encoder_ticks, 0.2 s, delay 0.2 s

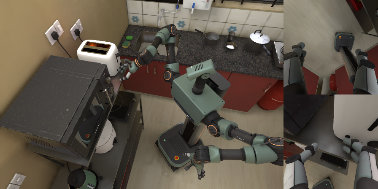R joints 37 135 138 -82 62 -22, 406 -386 1331, 73 -32 -60, -40 -92 0, 65, tips 0 -42 145, 12 40 146, -12 40 146. L joints 15 129 136 -51 75 -54, 313 327 1156, 0 0 -100, 0 -100 0, 126, tips 0 75 145, 12 -74 147, -12 -74 147. Torso joints 704. Camera 640 396 2249, -25 -51 -83, -86 50 -5
2470,3587,3618,1118,2757,1798,65,0,-42,145,12,40,146,-12,40,146,2214,3516,3598,1465,2898,1429,126,0,75,145,12,-74,147,-12,-74,147,704

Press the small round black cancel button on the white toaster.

2534,3527,3638,1135,2802,1751,102,0,-60,145,12,69,146,-12,62,146,2214,3520,3599,1468,2895,1428,126,0,75,145,12,-74,147,-12,-74,147,704
